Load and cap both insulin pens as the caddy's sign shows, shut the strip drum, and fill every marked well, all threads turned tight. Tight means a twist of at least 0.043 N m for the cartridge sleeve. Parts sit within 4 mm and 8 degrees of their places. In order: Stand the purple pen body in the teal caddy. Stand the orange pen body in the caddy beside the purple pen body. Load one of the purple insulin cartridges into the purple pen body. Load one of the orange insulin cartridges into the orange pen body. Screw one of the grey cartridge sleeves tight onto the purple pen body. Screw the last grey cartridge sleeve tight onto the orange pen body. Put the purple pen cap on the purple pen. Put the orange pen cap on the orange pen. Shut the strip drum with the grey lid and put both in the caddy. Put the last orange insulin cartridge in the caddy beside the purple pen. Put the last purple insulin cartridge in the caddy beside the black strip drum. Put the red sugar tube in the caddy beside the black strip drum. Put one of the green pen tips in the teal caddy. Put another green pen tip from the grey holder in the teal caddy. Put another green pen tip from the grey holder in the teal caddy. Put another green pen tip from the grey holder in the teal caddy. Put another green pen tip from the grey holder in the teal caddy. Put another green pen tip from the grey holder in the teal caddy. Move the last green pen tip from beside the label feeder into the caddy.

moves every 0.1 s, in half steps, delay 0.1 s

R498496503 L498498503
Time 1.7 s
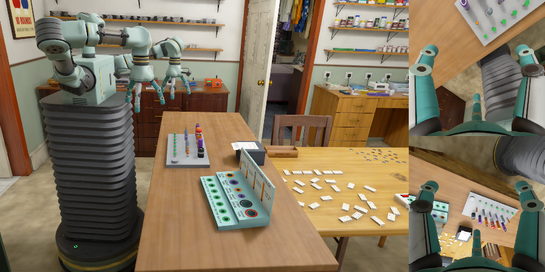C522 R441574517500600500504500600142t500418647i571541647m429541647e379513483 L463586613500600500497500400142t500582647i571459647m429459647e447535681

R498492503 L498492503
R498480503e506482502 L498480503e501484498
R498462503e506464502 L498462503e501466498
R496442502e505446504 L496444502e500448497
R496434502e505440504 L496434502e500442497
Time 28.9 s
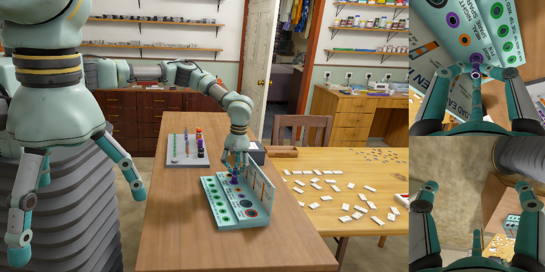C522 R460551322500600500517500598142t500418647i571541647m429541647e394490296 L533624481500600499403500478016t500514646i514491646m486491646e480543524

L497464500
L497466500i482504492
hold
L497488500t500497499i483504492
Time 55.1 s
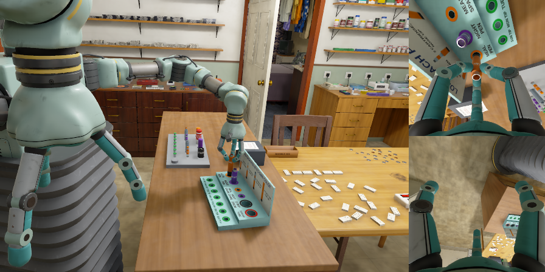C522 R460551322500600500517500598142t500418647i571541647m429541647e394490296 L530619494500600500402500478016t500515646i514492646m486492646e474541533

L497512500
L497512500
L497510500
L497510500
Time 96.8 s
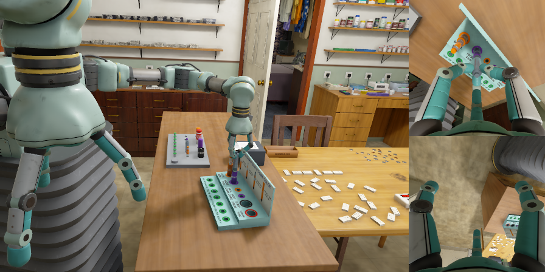C522 R460551322500600500517500598142t500418647i571541647m429541647e394490296 L533608481500600500600500496012t500514645i512493645m488493645e478549526

hold
L497498500500520500500
L497500500500554500500
L497504500500586500500
L496504502500604500500
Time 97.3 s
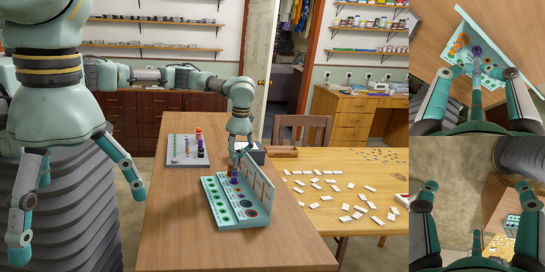C522 R460551322500600500517500598142t500418647i571541647m429541647e394490296 L533608480500600500599500485012t500514645i512493645m488493645e478548526

L498504503500608500500
L498502503500610500500
L498502503500610500500
L499504502500610500500
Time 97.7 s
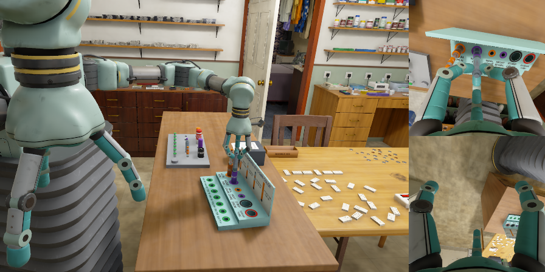C522 R460551322500600500517500598142t500418647i571541647m429541647e394490296 L533609480500600500566500424012t500514645i512492645m488493645e479544526

L496504502500610500500
L496502502500610500500
L496504502500610500500
L498504503500610500500
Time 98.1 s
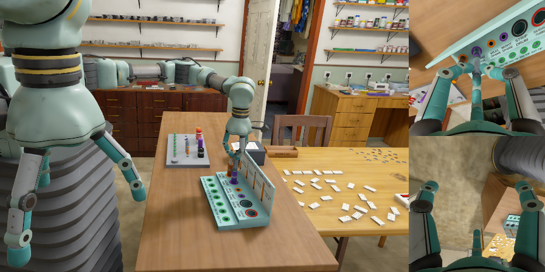C522 R460551322500600500517500598142t500418647i571541647m429541647e394490296 L533609480500600500506500400012t500514645i512492645m488493645e479542526

L499504502500610500500
L498504503502610501500
L496504502502610501500
L496504502500610500500
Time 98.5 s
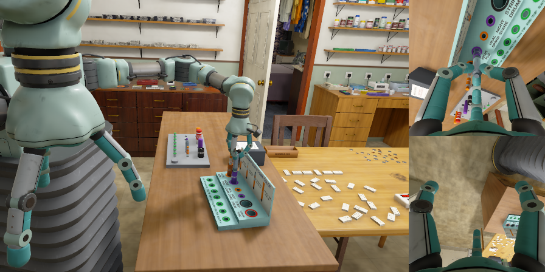C522 R460551322500600500517500598142t500418647i571541647m429541647e394490296 L533609480500600500444500417012t500514645i512492645m488493645e479539525

L497504500500612500500
L499504502500612500500
L498504503502610501500
L498504503502596501500
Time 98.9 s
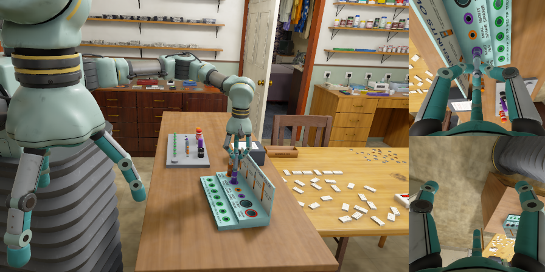C522 R460551322500600500517500598142t500418647i571541647m429541647e394490296 L533609480500600500405500469012t500514645i512492645m488493645e479537525

L496504502500562500500
L496504502500530500500
hold
hold
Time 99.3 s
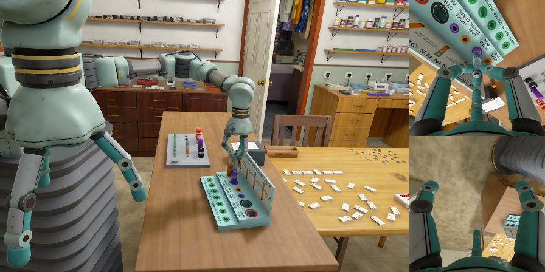C522 R460551322500600500517500598142t500418647i571541647m429541647e394490296 L533609480500600500400500504012t500514645i512492645m488493645e479536525

hold
L497500500t500492496i490506495m510506495
L497496500500502500500t500499499i498501499m502501499
Lt500501500i501499500m499499500
L497498500500494500500t500502500i502499500m498499500
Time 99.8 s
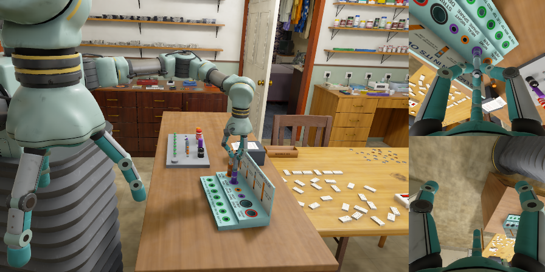C522 R460551322500600500517500598142t500418647i571541647m429541647e394490296 L533609480500600500400500506015t500515645i513492646m487492646e479535525

L496498502500456500500
L497498500500414500500
L497496500500382500500
L497498500500372500500
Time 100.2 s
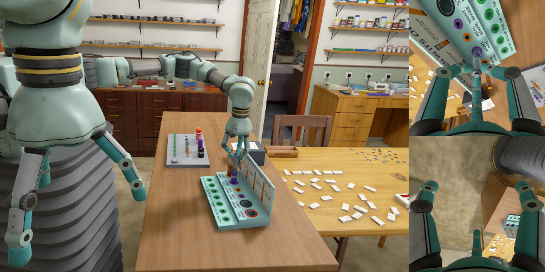C522 R460551322500600500517500598142t500418647i571541647m429541647e394490296 L533609480500600500406500467018t500517645i514491646m485491646e479537525

L497498500500370500500
L498498503500370500500
L499496502498370499500
L499498502500372500500
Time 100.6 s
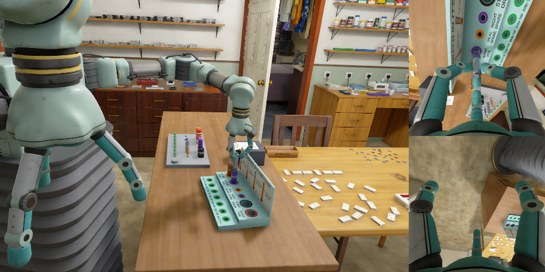C522 R460551322500600500517500598142t500418647i571541647m429541647e394490296 L533609480500600500456500410018t500517645i514491646m485491646e479539525

L497496500500372500500
L497498500500372500500
L497498500500370500500t500501500i501499500m499500500
L497498500500370500500
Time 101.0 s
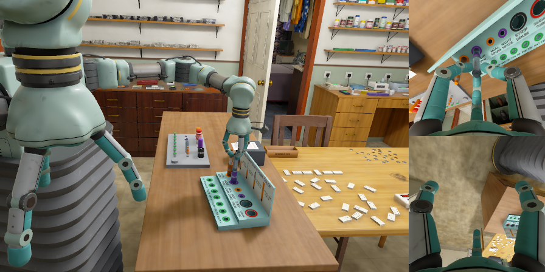C522 R460551322500600500517500598142t500418647i571541647m429541647e394490296 L533609480500600500530500405018t500517645i514491646m485491645e479542526

L497498500500370500500m499499500
L496498502501370498500t500501500i501500500
L496498502501372498500t500501501m499499501e500530497
L497496500500372500500t500502501i502500501
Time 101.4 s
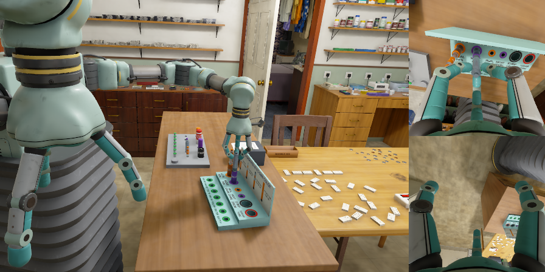C522 R460551322500600500517500598142t500418647i571541647m429541647e394490296 L532609480500600500588500453021t500518645i516490646m484491646e478545526

L499496502500372500500m499500501
L499498502500370500500
L499498502500370500500m499500500
L497498500500370500500
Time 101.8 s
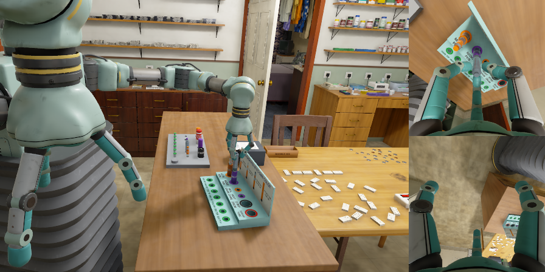C522 R460551322500600500517500598142t500418647i571541647m429541647e394490296 L533609481500600500596500527023t500519646i517490646m483490647e478549526

L497498500500372500500
L497498500500372500500
L497498500500372500500
L497498500500370500500
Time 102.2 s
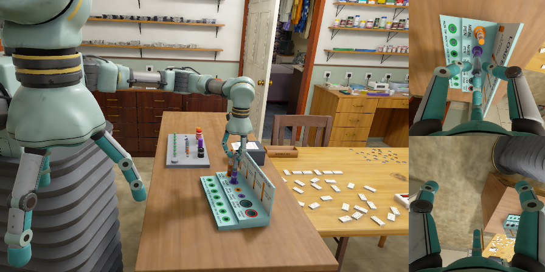C522 R460551322500600500517500598142t500418647i571541647m429541647e394490296 L533609480500600500551500586023t500519646i517490646m483490646e478553525

L497498500500370500500
L497498500500370500500
L497496500500372500500
L497498500500372500500e503510492
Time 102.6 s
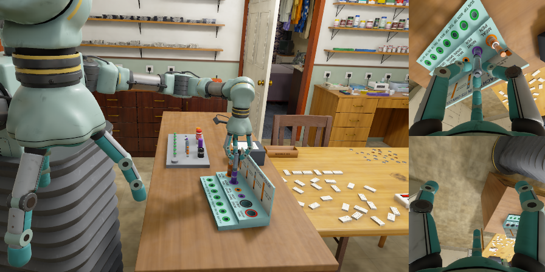C522 R460551322500600500517500598142t500418647i571541647m429541647e394490296 L533609480500600500476500597023t500519646i517490646m483490646e478557524

L497498500500372500500
L499498502500378500500t500497500i497502500m504502500e502506494
L499496502500414500500t500496500i496502500
L499496502t500496500i496502500m504502500
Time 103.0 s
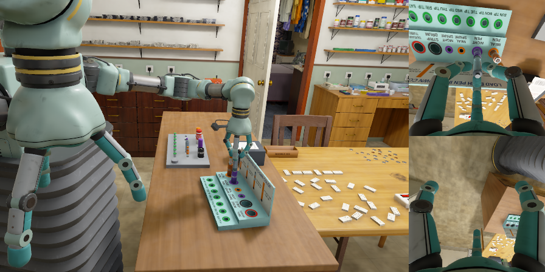C522 R460551322500600500517500598142t500418647i571541647m429541647e394490296 L533609480500600500419500559019t500517646i515491647m485491647e478559524

Lt500496500i496502500m504502500
Lt500497499i496502498m505503498
Lt500492496i489506494m511507494
Lt500487493i483510489m517510489
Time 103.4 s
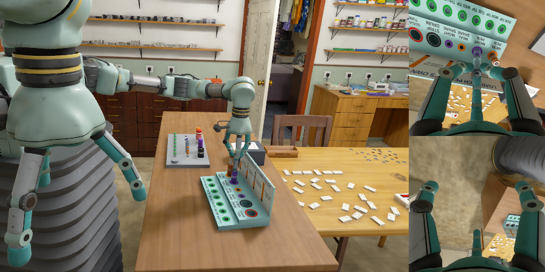C522 R460551322500600500517500598142t500418647i571541647m429541647e394490296 L533609480500600500416500554014t500515646i513493646m487492647e478559524

Lt500487493m517510489
L497498500500506500500i483510489m517510489
L497500500500538500500
L497502500500574500500
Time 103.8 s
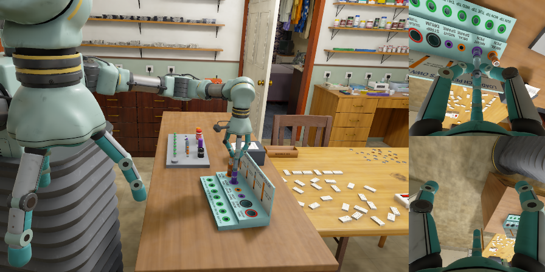C522 R460551322500600500517500598142t500418647i571541647m429541647e394490296 L533609480500600500419500559012t500514646i512493646m488493646e478559524

L499504502500600500500
L496504502500610500500
L496502502500612500500
L496504502500612500500
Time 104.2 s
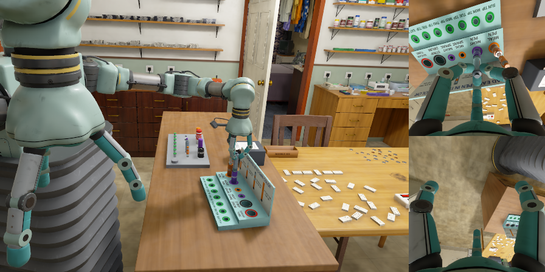C522 R460551322500600500517500598142t500418647i571541647m429541647e394490296 L532609480500600500468500595012t500514646i512493645m487493646e478555525

L499504502500612500500
L499504502500612500500
L497504500500612500500
L496504502500612500500i485510490
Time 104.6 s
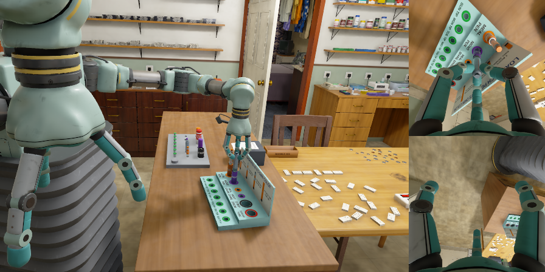C522 R460551322500600500517500598142t500418647i571541647m429541647e394490296 L533609480500600500533500594012t500514646i512493645m487493646e478551526

L496502502500612500500
L496504502500612500500
L497504500500612500500
L497504500500612500500
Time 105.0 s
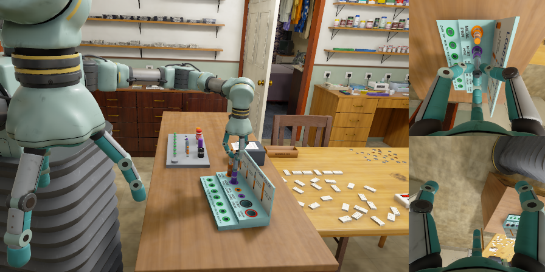C522 R460551322500600500517500598142t500418647i571541647m429541647e394490296 L533609480500600500584500554012t500514646i512494645m488493646e478548526

L497502500502612501500
L496504502500614500500
L498504503500614500500
L498504503500612500500
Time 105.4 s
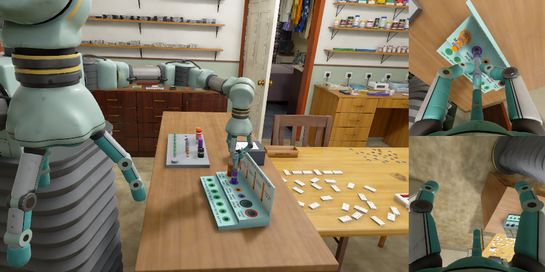C522 R460551322500600500517500598142t500418647i571541647m429541647e394490296 L533609480500600500599500489012t500514646i512494645m488493646e478545526

L497504500502612501500
L497504500502612501500
L497504500500612500500
L496504502500612500500
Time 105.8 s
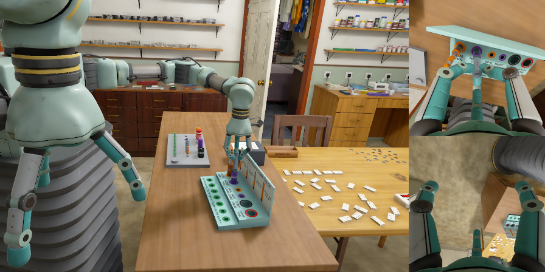C522 R460551322500600500517500598142t500418647i571541647m429541647e394490296 L533609480500600500572500430012t500514646i512494645m488493646e479542525

L496504502499612502500
L496504502500614500500
L497504500500612500500
L497504500500612500500
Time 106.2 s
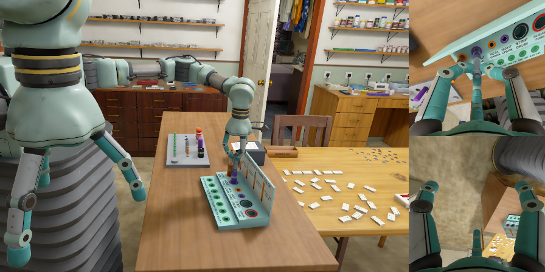C522 R460551322500600500517500598142t500418647i571541647m429541647e394490296 L533609480500600500513500401012t500514646i512494645m488493645e479539526

L496504502502612501500
L497504500502614501500t500487493i485509491m517508490
L497504500500614500500
L497504500500612500500
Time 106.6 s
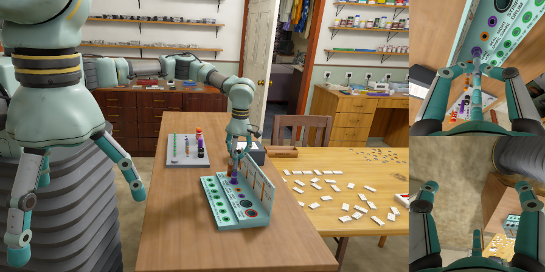C522 R460551322500600500517500598142t500418647i571541647m429541647e394490296 L533609480500600500456500410012t500514645i512493645m488493646e479537525

L496502502500612500500
L496504502500612500500
L496504502500612500500
L497504500500612500500
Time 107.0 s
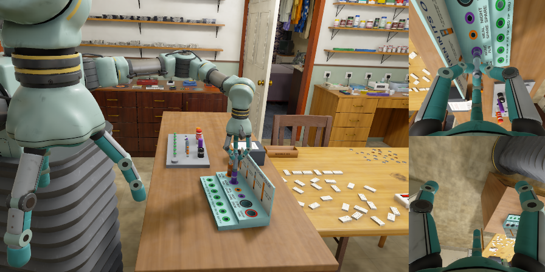C522 R460551322500600500517500598142t500418647i571541647m429541647e394490296 L533609480500600500407500464012t500514645i512493645m488493645e479535525

L497504500502592501500
L497504500502558501500
hold
hold
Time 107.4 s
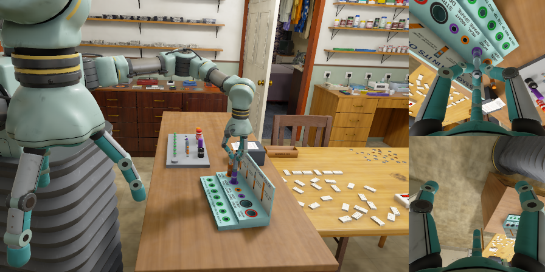C522 R460551322500600500517500598142t500418647i571541647m429541647e394490296 L533610480500600500400500505012t500514645i512493645m488493646e479534524

hold
L498498503500500500500t500490495i488507494m512507493
L496494502500502500500t500497498i496503498m504503498
Lt500501500i501500500m499500500
L496496502500494500500t500502500i502499500m499499500
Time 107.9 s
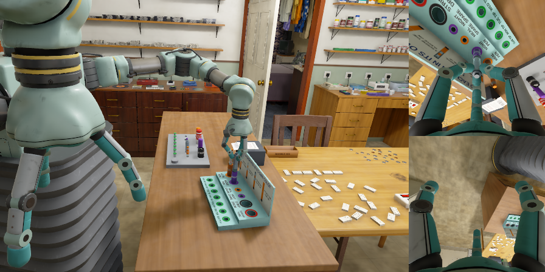C522 R460551322500600500517500598142t500418647i571541647m429541647e394490296 L533609480500600500400500506014t500515646i513493646m487493646e479533524

L497496500500454500500t500502500i502499500m498498500
L497496500500408500500
L497496500500376500500
L497498500500366500500i501499500
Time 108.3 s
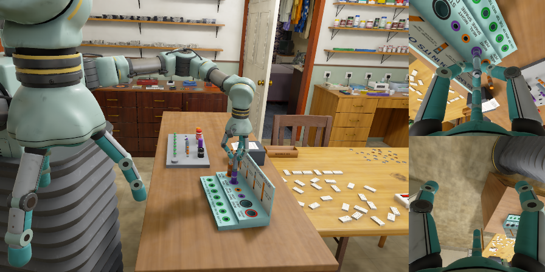C522 R460551322500600500517500598142t500418647i571541647m429541647e394490296 L533609480500600500403500475019t500517646i515492646m485491646e479534524

L498498503500364500500t500502500i502499500m499500500
L499498502498364499500m498499500
L499498502498364499500t500502501i502499501
L497498500500364500500
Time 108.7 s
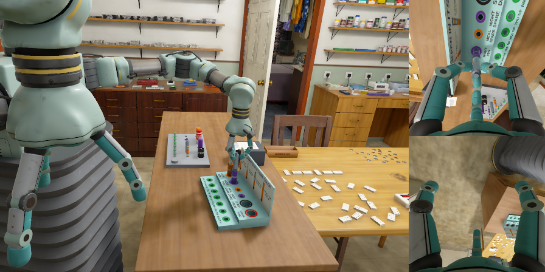C522 R460551322500600500517500598142t500418647i571541647m429541647e394490296 L533609480500600500451500413022t500519646i516491646m484490646e479537525

L497498500500364500500
L497498500500364500500
L497498500500364500500
L497498500500364500500
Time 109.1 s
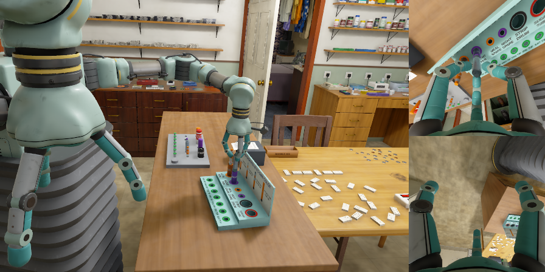C522 R460551322500600500517500598142t500418647i571541647m429541647e394490296 L533609480500600500529500404024t500520647i517490647m483490646e479539526

L497496500500364500500m500500501
L497498500500364500500
L497496500500364500500
L496498502500364500500
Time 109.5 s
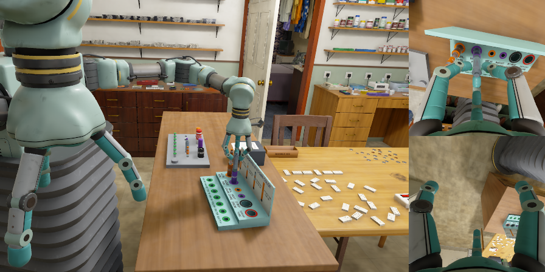C522 R460551322500600500517500598142t500418647i571541647m429541647e394490296 L533609480500600500589500455024t500520647i517490647m483490647e479542526

L496498502500364500500
L497498500500364500500
L499498502500364500500
L499498502500364500500
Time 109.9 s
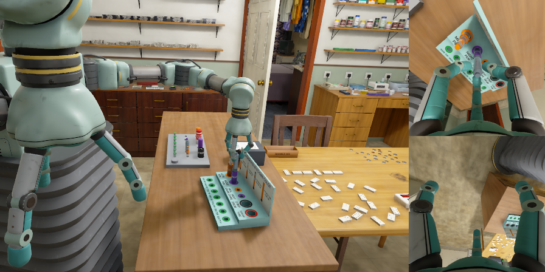C522 R460551322500600500517500598142t500418647i571541647m429541647e394490296 L532609480500600500594500534024t500520647i517490647m483490647e478546526

L497498500500364500500
L497498500500364500500
L497498500500364500500
L497498500500364500500
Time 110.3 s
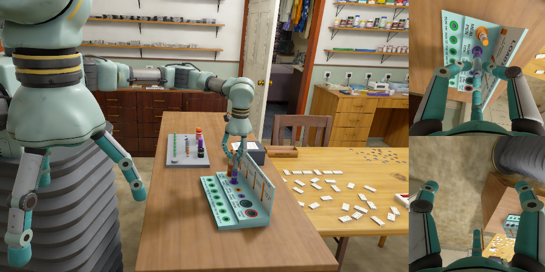C522 R460551322500600500517500598142t500418647i571541647m429541647e394490296 L532609480500600500541500591024t500520647i517490647m483490647e478549526

L497498500500364500500
L497496500500364500500
L499496502500364500500e502534488
L499498502500372500500t500496500i496502500m504503500
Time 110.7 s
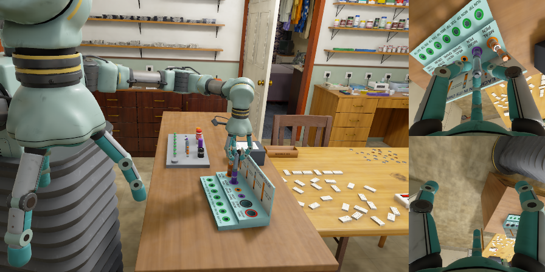C522 R460551322500600500517500598142t500418647i571541647m429541647e394490296 L532609480500600500462500592024t500520647i517490647m483490647e478554525

L497498500500410500500t500495500i495502500m505503500
L497498500t500495500i495503500m505503500
Lt500498500i497501499m503502499
Lt500494497i491505495m509506495
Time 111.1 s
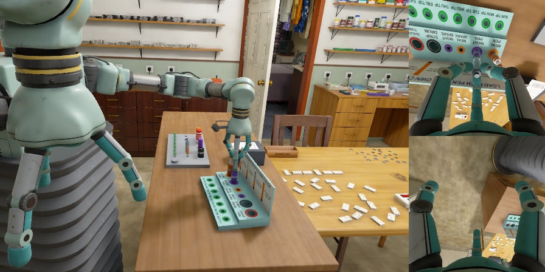C522 R460551322500600500517500598142t500418647i571541647m429541647e394490296 L532609480500600500422500563016t500516647i514492647m486492648e478557525

Lt500489493i485508490m515509490
Lt500488493i484509490m516509490
Lt500488494m516509490
Lt500487494i483509490m517510490
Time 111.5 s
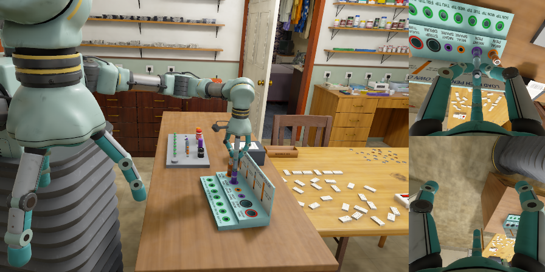C522 R460551322500600500517500598142t500418647i571541647m429541647e394490296 L532609480500600500422500563013t500515646i512493646m488493646e478557525

L497498500500506500500m517510489
L497502500500536500500t500487493
L497506500500572500500
L499510502500598500500
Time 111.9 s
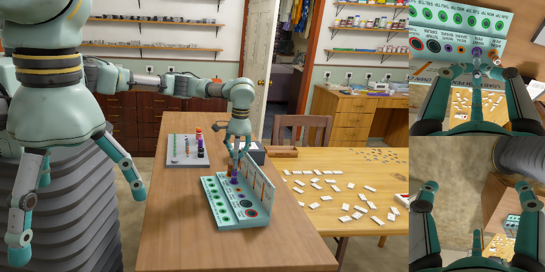C522 R460551322500600500517500598142t500418647i571541647m429541647e394490296 L532610480500600500430499571012t500514646i512493646m488493646e478556525

L496512502500608500500
L496510502500610500500
L497510500500612500500
L499508502499612502500
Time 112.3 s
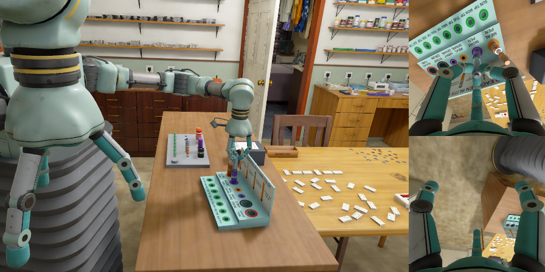C522 R459551322500600500517500598142t500418647i571541647m429541647e394490296 L532610480501600500485500599012t500514645i512493646m488493646e478553526

L499508502500612503500
L498510503502612501500
L496510502500612500500
L496510502500612500500
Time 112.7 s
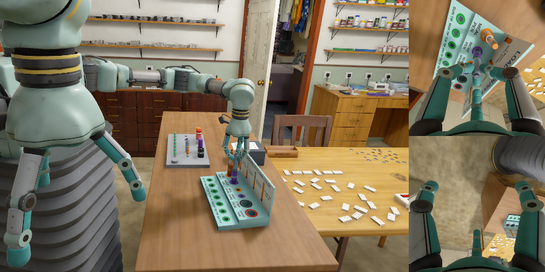C522 R460551322500600500517500598142t500418647i571541647m429541647e394490296 L533610480500600500542500591012t500514645i512493646m488493646e478550525

L496510502500610500500
L496510502502610501500
L498510503502610501500
L498510503502612501500
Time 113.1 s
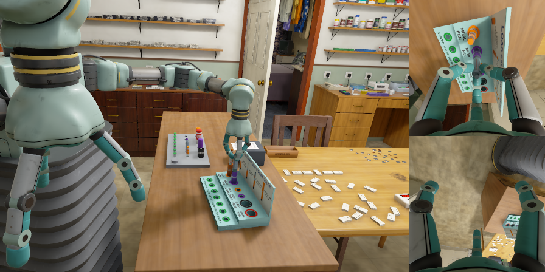C522 R460551322500600500517500598142t500418647i571541647m429541647e394490296 L533610480500600500592500539012t500514645i512493646m488493646e479546526

L498510503499612502500
L496510502499612502500
L496510502500612500500
L496510502500612500500
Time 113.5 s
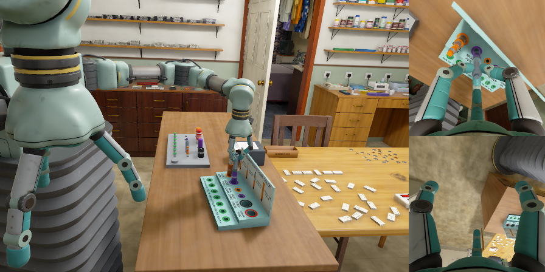C522 R460551322500600500517500598142t500418647i571541647m429541647e394490296 L533610480500600500597500474012t500514645i512493646m488493646e479543526

L496508502500612500500
L496508502502610501500
L498510503502610501500
L496510502502612501500
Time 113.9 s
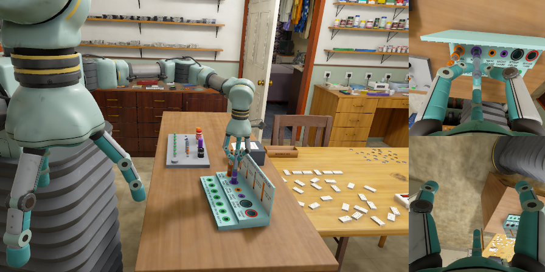C522 R460551322500600500517500598142t500418647i571541647m429541647e394490296 L533610480500600500560500420012t500514645i512493646m488493646e479541525

L496510502500612500500
L496510502499612502500
L496510502499612502500i485511490
L498510503502612501500
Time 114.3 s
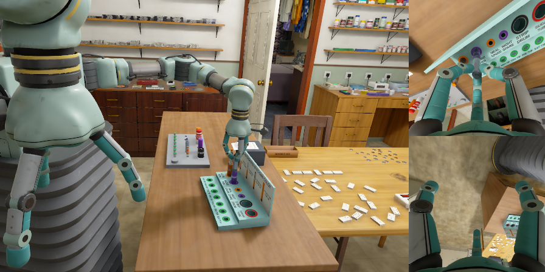C522 R460551322500600500517500598142t500418647i571541647m429541647e394490296 L533610480500600500499500400012t500514645i511491645m486495646e479538525

L498510503500612500500i487514491m520507490
L496510502500612500500m521504490
L496510502500612500500
L496510502502612501500i489516491m522502490
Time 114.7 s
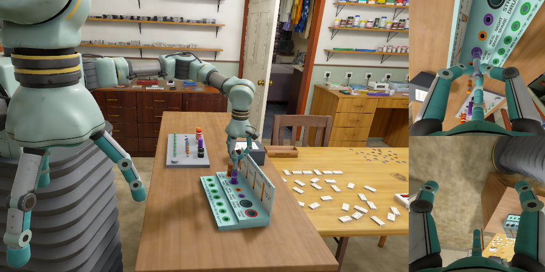C522 R460551322500600500517500598142t500418647i571541647m429541647e394490296 L533610480500600500438500422012t500514645i510491645m486497645e479536525

L496510502502610501500
L496508502502582501500
L496508502500546500500i490517491m522502490
hold
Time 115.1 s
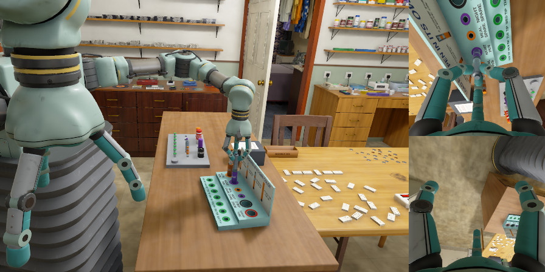C522 R460551322500600500517500598142t500418647i571541647m429541647e394490296 L533610480501600500405501469012t500514645i510491645m486496645e479535524

hold
L496508502i489518491m522502490
hold
hold
